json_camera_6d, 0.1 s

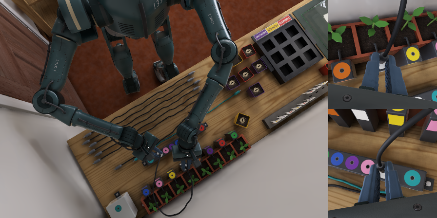R -25 199 949, 52 46 72, -54 83 -14, 10. L 93 240 902, 5 75 66, -99 11 -6, 11. Base. Camera 1040, 2 -15 -99
{"right": {"position": [-0.025, 0.199, 0.949], "rotation": [0.664, 0.314, -0.678, -0.539, 0.830, -0.144], "gripper": 0.010}, "left": {"position": [0.093, 0.240, 0.902], "rotation": [0.119, 0.650, -0.751, -0.992, 0.114, -0.059], "gripper": 0.011}, "base": [0.000, 0.000, 0.000]}

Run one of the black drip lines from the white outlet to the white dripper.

{"right": {"position": [-0.025, 0.199, 0.954], "rotation": [0.664, 0.314, -0.679, -0.540, 0.830, -0.144], "gripper": 0.000}, "left": {"position": [0.093, 0.241, 0.910], "rotation": [0.126, 0.649, -0.751, -0.991, 0.122, -0.060], "gripper": 0.000}, "base": [0.000, 0.000, 0.000]}
